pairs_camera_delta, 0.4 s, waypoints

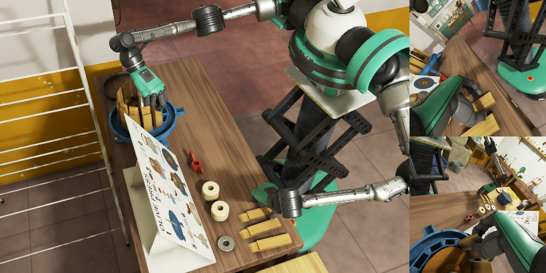R -154 -103 1204, -2 66 75, 77 49 -41, 10, tips 15 33 124, 24 59 125, 7 58 125, -10 43 56, -22 42 51. L 192 219 1152, -2 67 74, 29 71 -64, 35, tips 16 -22 124, 24 -71 125, 6 -71 125, -10 -40 66, -21 -39 59. Base. Camera 1018, 2 -67 -74

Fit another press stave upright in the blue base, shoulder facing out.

R: position x=+0 y=+5 z=+5 grip=-10 thumb thumb_x=+1 thumb_y=+8 thumb_z=-2 index index_x=+0 index_y=-3 index_z=-1 middle middle_x=+0 middle_y=-4 middle_z=-2 ring ring_x=+0 ring_y=+0 ring_z=+0 little little_x=+1 little_y=-1 little_z=+1 | L: position x=-1 y=+4 z=+6 rotation rx=+0.0 ry=+0.0 rz=+0.0 grip=+1 thumb thumb_x=+0 thumb_y=+0 thumb_z=-1 index index_x=+0 index_y=+0 index_z=+0 ring ring_x=+0 ring_y=+0 ring_z=-1 little little_x=+0 little_y=+0 little_z=+0 | base forward=+0 left=+0 turn_left=+0.0
